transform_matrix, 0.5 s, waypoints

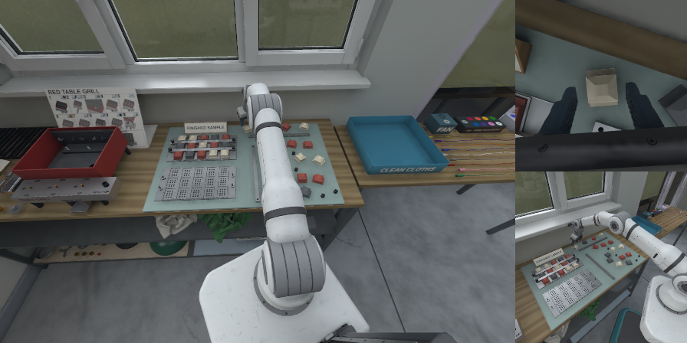R 826 -246 69, 33 -1 -94, -3 -100 0, 53. Base. Head -27 52. Camera -9 116 793, 55 -28 -79, -46 -89 0
matrix: 0.943 -0.029 0.333 0.826 -0.027 -1.000 -0.010 -0.246 0.333 0.001 -0.943 0.069; gripper: 0.053
base: 0.000 0.000 0.000
head: -0.473 0.908

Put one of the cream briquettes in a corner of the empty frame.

matrix: 0.942 -0.025 0.334 0.829 -0.023 -1.000 -0.009 -0.247 0.334 0.001 -0.943 0.032
